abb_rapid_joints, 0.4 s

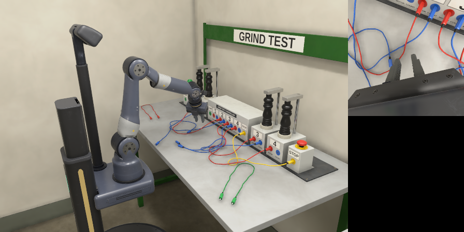R joints -4 19 94 19 48 -47, 521 85 944, 32 27 -91, 64 -77 0, 28. Torso joints 395. Base. Camera -242 -1256 1581, 38 85 -37, 90 -43 -5
MoveAbsJ [-3.6,19.0,93.6,19.5,48.5,-46.9], vmax, fine, tool0;
g_MoveTo 27.8;
Set_torso [394.8];
Set_base [0.0,0.0,0.0];

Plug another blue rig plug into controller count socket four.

MoveAbsJ [5.8,12.3,104.5,28.5,62.6,-94.8], vmax, fine, tool0;
Set_base [0.1,0.0,0.0];
